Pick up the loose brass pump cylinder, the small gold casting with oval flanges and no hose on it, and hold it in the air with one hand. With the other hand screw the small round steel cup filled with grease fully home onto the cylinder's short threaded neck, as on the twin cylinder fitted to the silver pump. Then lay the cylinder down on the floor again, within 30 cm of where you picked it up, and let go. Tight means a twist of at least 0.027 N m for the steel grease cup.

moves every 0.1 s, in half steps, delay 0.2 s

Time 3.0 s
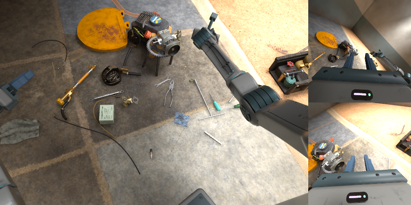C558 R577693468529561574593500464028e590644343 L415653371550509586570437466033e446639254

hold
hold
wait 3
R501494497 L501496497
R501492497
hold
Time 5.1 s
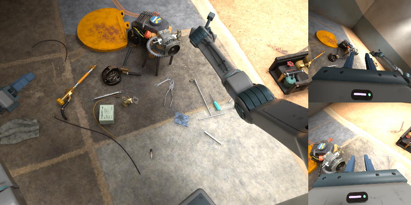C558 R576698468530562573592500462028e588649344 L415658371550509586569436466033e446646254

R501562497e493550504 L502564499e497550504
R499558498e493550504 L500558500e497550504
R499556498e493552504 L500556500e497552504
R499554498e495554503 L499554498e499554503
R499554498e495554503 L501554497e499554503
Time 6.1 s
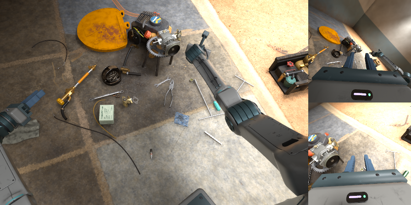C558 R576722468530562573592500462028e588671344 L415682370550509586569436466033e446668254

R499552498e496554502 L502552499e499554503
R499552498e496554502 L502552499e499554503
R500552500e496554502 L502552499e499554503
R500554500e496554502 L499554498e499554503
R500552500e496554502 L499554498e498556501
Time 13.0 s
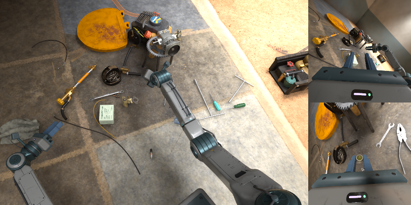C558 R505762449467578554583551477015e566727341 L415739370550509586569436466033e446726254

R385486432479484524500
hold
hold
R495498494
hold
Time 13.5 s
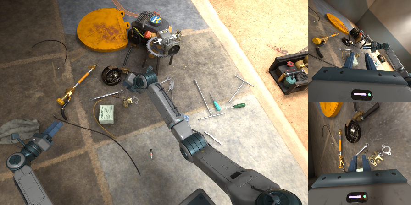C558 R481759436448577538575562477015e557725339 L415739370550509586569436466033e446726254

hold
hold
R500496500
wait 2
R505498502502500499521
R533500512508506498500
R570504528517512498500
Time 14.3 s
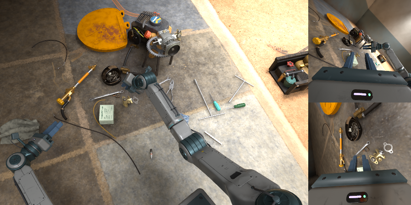C558 R481759436448577537575562477015e557725339 L415739370550509586569436466033e446726254

R612508540526518498500
R642506543534520496500
R663502535541520493500
R672500521545520491500
R674500502546516490500
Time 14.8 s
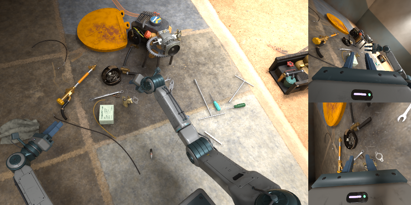C558 R499761442453571553574564479036e572735335 L415739370550509586569436466033e446726254

R671502484547512487500
R668506465546508486500
R664512451543504483500
R660518444539498480500
R659520442535494476500
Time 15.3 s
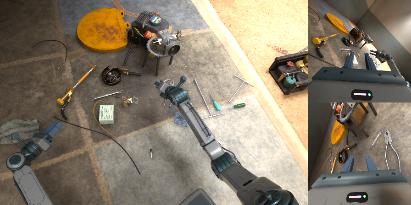C558 R533762440465554577578562492036e604747322 L415739370550509586569436466033e446726254

R660524444532490470500
R660526449528488466500
R663530454524486463500
R662530461520482461500
R660532467514480457500
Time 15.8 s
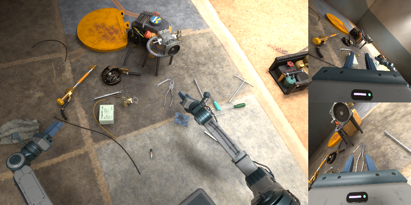C558 R565767429470541586588546509036e639743309 L415739370550509586569436466033e446726254

R653532470510480457500
R641532474506480459500
R627530476503480462500
R609524481501482466500
R594520482498484470500
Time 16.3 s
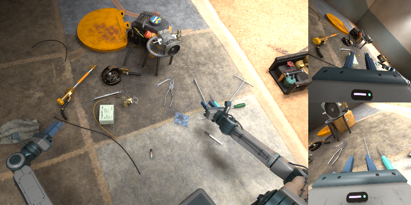C558 R596774423470543585595519524036e665723306 L415739370550509586569436466033e446726254

R575514485496486475500
R559510488497488481500
R538504492498492487500
hold
hold
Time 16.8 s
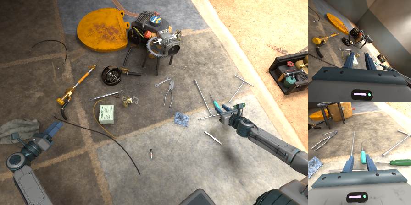C558 R613779420469549582594502534036e674710308 L415739370550509586569436466033e446726254

hold
hold
R499508507
R496520513
R493530521
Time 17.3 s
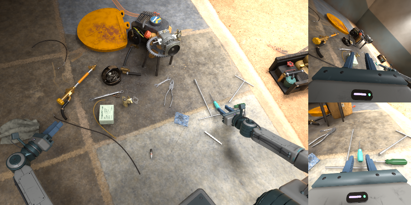C558 R614779419469550581594500535036e674709308 L415739370550509586569436466033e446726254

R491534522500502500500
R491532522
R492528520
R495522516
R495516512
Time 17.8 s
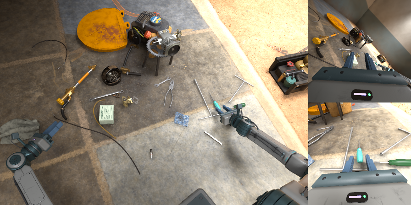C558 R613785424470550581594500535036e667720307 L415739370550509586569436466033e446726254

hold
hold
hold
hold
hold
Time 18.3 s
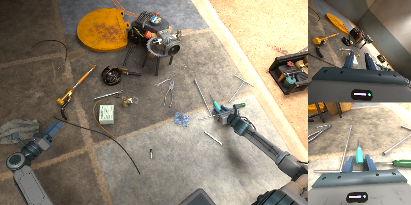C558 R612789426470550581594500535036e664724307 L415739370550509586569436466033e446726254

R500496500500500500464
hold
hold
hold
hold
hold
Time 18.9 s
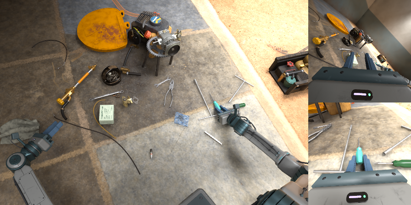C558 R612789426470550581594500535020e664724307 L415739370550509586569436466033e446726254

R500480500
R500452500
R480422505500506513500
R447406515497518538500
R408406526493532562500
R377418535488542582500
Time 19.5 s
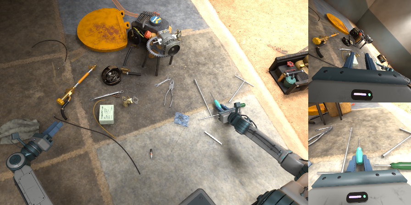C558 R611781426470549581594503533020e668718309 L415739370550509586569436466033e446726254

R358430538482548594500
R350440540480548602500
R345446540476548604500
R343452539471548606500
R342458541466548607500
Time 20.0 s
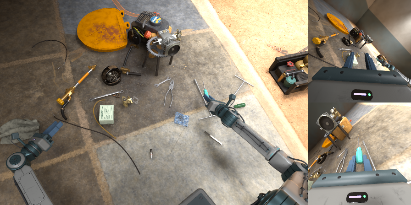C558 R586767433469540586581559503020e650733312 L415739370550509586569436466033e446726254

R343464543461548605500
R344466550455548603500
R345466553454548599500
R347464557449548595500
R349462556447548591500
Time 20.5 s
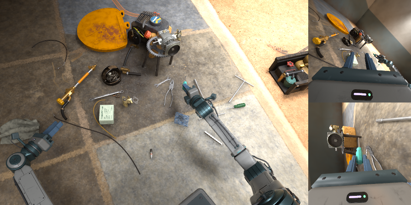C558 R555760443470539587516592464020e616746320 L415739370550509586569436466033e446726254

R346464550445548586500
R344468541442546581500
R338476525440544573500
R335482507441540565500
R336488486441536556500
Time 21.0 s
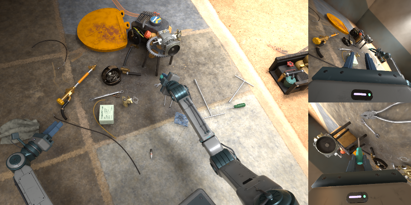C558 R524755453470552580449562440020e582739334 L415739370550509586569436466033e446726254

R344494471445530546500
R359496461451526536500
R375500456456520529500
R397508455466516522500
R420520462477510516500
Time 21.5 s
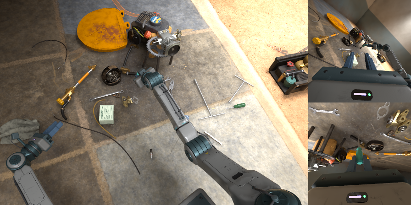C558 R493754450466569564421515441020e558726339 L415739370550509586569436466033e446726254

R444532470487506509500
R464536478
R479528484
hold
hold
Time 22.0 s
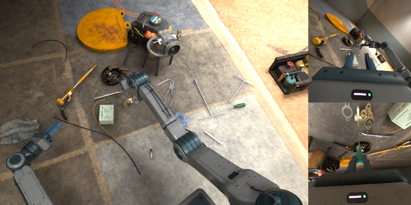C558 R479759444463574556417500445020e550722338 L415739370550509586569436466033e446726254

hold
hold
R500498500
R499502503
R499506503
R498508505
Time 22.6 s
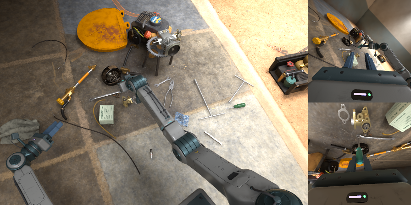C558 R479761443463574556417500445020e550722338 L415739370550509586569436466033e446726254

R498510505
R498510505
R499510503
R499510503
R498508501
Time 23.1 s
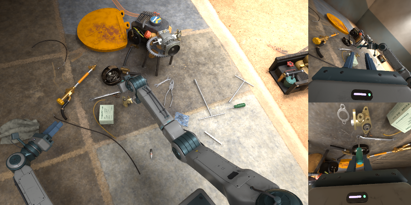C558 R478763444463574556417500445020e549721338 L415739370550509586569436466033e446726254

R498506501
hold
hold
hold
R492496497
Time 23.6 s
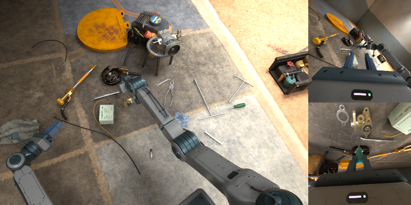C558 R478766444463574556417500445020e549720339 L415739370550509586569436466033e446726254

R482496496
R470496493
R462496490
R457496486
R459496485498500501500
R462496486
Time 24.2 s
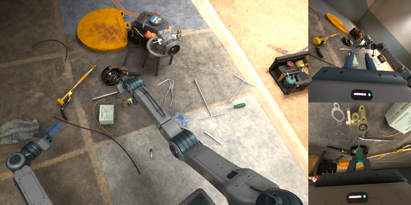C558 R473766444463574556417501445020e545717339 L415739370550509586569436466033e446726254

R463496485
R469496487
R477496489
R482496491
R487494491
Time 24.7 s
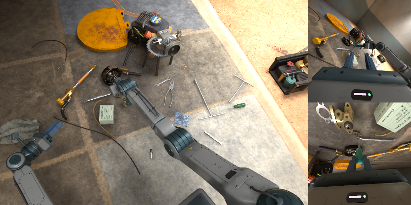C558 R466766441463574556416500445020e540713339 L415739370550509586569436466033e446726254

R494480492
R502464495503500501500
R513450509510500506500
R523446524517502512500
R532458542527502518500
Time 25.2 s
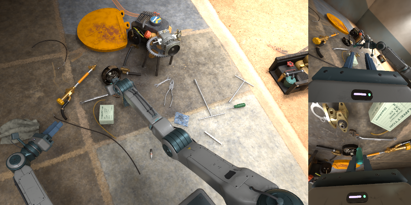C558 R464763440463574556417500445020e540715337 L415739370550509586569436466033e446726254

R533474553534502523500
R531492556536500522500
R527504554533500521500
R517512543527500518500
R514518533521500514500
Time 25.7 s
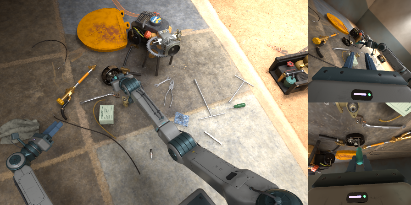C558 R470757448455557569416500446020e547721337 L415739370550509586569436466033e446726254

R508518525516500510500
R506514517513500507500
R503508510
hold
hold
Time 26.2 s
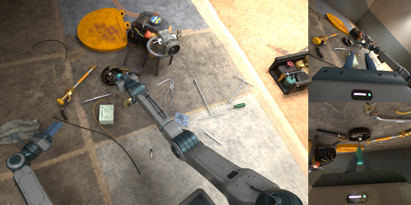C558 R472761455451543576416500445020e548719340 L415739370550509586569436466033e446726254

hold
R502496499
hold
R502500499
R502506499503502501500
R504514498504502503500
R503518496504500503500
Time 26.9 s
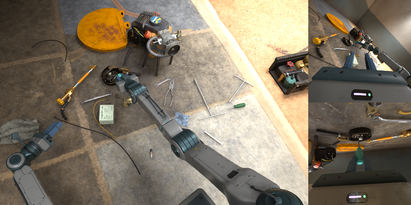C558 R472762455451542576416500446020e548718340 L415739370550509586569436466033e446726254

R503518496504500503500
R504516498
R504514498504500503500
R504510498
R503506496499500498500
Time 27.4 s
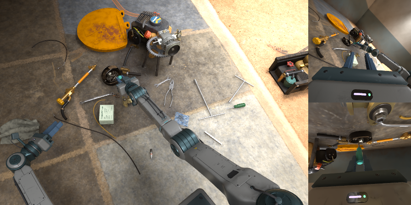C558 R472766455450540577416500446020e547717340 L415739370550509586569436466033e446726254

R502498495493500495500
R499494489484498490500
R497486486480498488500
R495484482478498487500
R496482479477498485500
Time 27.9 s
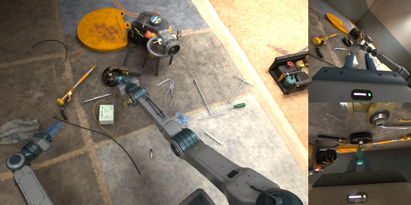C558 R472767454451545575416500445020e548718340 L415739370550509586569436466033e446726254

R500484482477498485500
R505484484477500485500
R509486487477500485500
R512486489477500485500
R517486494479502484500
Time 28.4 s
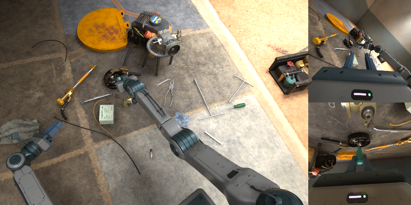C558 R473764451457562566417500445020e547717340 L415739370550509586569436466033e446726254

R521490496479502486500
R523490497482502487500
R526490498484502490500
R529492499485504492500
R530492501487504493500
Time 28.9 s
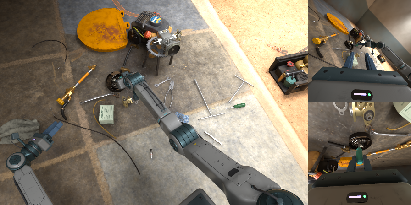C558 R476763450464574557416500446020e546712343 L415739370550509586569436466033e446726254

R528494502490504494500
R523496502
R518496500
hold
hold
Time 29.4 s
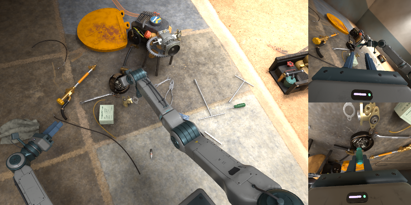C558 R481762450467579553415500448020e547711345 L415739370550509586569436466033e446726254

hold
hold
hold
hold
R505496502499502498500
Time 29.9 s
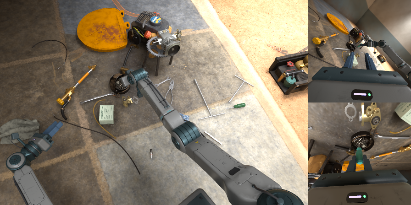C558 R482762450467579552415500448020e548712345 L415739370550509586569436466033e446726254

R509496504
R518496509498504496500
R524496512496504497500
R532496515496504497500
R535496516497504499500
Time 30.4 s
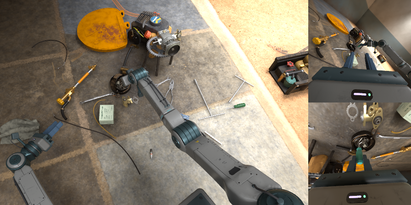C558 R484762451469580552414500449020e548710346 L415739370550509586569436466033e446726254

R538496517497506499500
R537496515
R538496512499506498500
R539496507499506498500
R541496506
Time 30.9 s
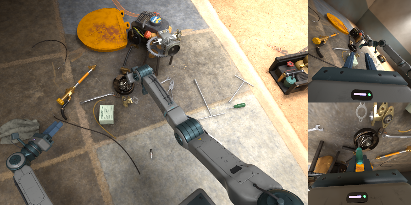C558 R491762455472581552412500452020e552710348 L415739370550509586569436466033e446726254

R540496504500506500500
R539496507
R539498507500506500500
R541496506
R540496504500506500500
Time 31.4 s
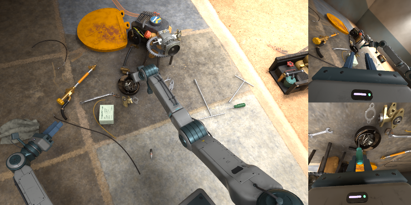C558 R499762456474581552411500455020e557714348 L415739370550509586569436466033e446726254

R540496500
R541496497502506499500
R540496495
R538498490500504500500
R536498487500504500500
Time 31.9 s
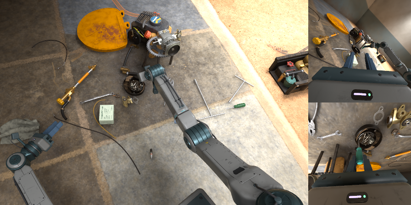C558 R507762456476581554409500458020e562719346 L415739370550509586569436466033e446726254

R534498483
R528496484
R522496487500502500500
hold
R506496495
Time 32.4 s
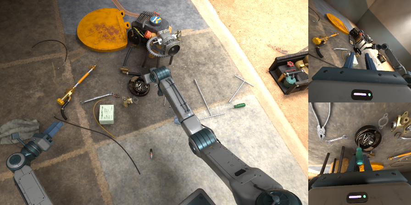C558 R513762453477581554408500460020e568725344 L415739370550509586569436466033e446726254

hold
hold
hold
hold
R503496496
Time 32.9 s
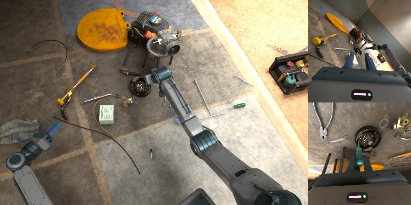C558 R514762453477581554408500461020e569726343 L415739370550509586569436466033e446726254

R507496492499500498500
R514496484
R518498478499502498500
R521498471500502500500
R520496468
R519496466
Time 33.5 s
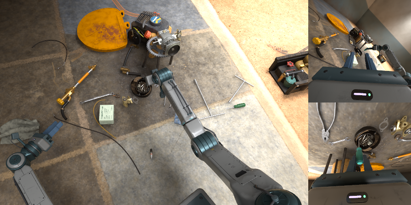C558 R516762450477581554408500461020e571729341 L415739370550509586569436466033e446726254

R518496464
R517496462
R517498462
R518496464
R518498464
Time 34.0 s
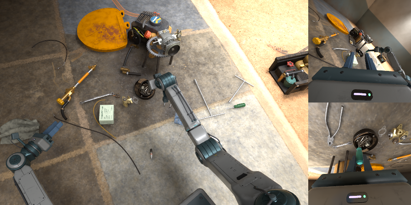C558 R520762443477581554408500461020e577735336 L415739370550509586569436466033e446726254

R518496464
R518498464
R518498464
R514498466
R512496470
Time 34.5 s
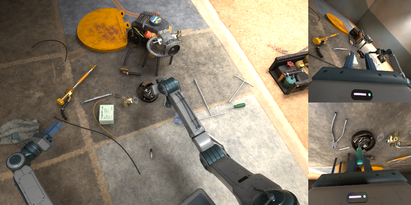C558 R523762436477581554408500461020e582740332 L415739370550509586569436466033e446726254

R507496479
R504496487
hold
hold
hold
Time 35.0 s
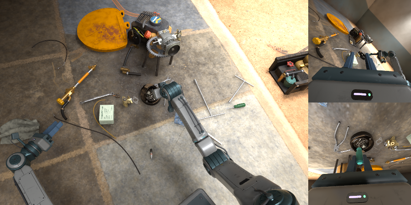C558 R525762431477581554408500461020e585743329 L415739370550509586569436466033e446726254

R500466500
R508440503504496496500
R544440507521476478500
R584468511538454461500
R616500509552436443500
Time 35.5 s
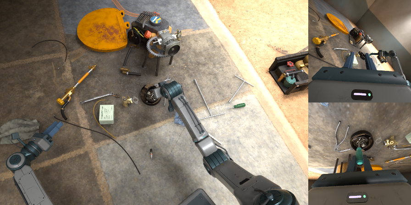C558 R525757431478581555408502460020e586742330 L415739370550509586569436466033e446726254

R628516505559428430500
R627520499559424421500
R624522493557424418500
R619518492554424412500
R618518490553426409500
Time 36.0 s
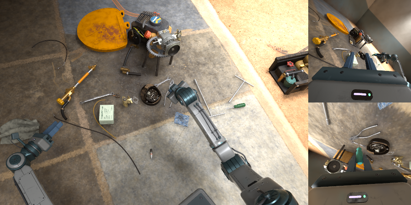C558 R548758433481567572445553436020e613745322 L415739370550509586569436466033e446726254

R614516490551426405500
R614516490547428402500
R612520491545428399500
R613524493543430398500
R612530491540430397500
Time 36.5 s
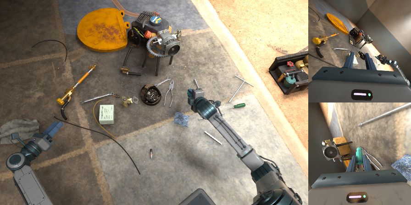C558 R572762431479552583524585453020e642738314 L415739370550509586569436466033e446726254

R612532491536432399500
R610536487532436403500
R606540487528442410500
R602540485524446419500
R593540485520452425500
